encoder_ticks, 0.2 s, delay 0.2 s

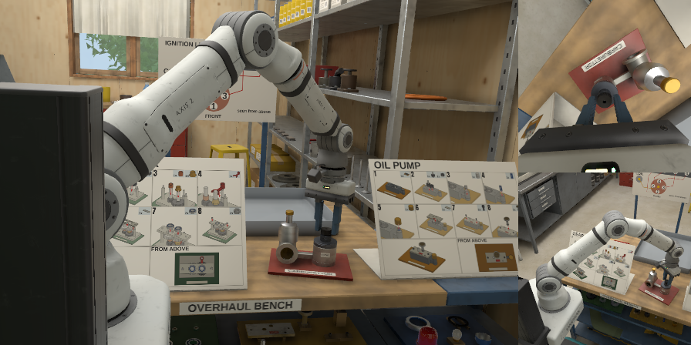R joints 52 48 80 0 52 168, 450 -500 103, -1 0 -100, 64 77 0, 33. Torso joints 562. Base. Camera -598 -145 476, 96 -17 -22, -16 -99 5
2640,2589,2963,2046,2644,3956,33,562,0,0,2048

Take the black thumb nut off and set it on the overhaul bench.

2640,2589,2962,2046,2645,3894,22,562,0,0,2048
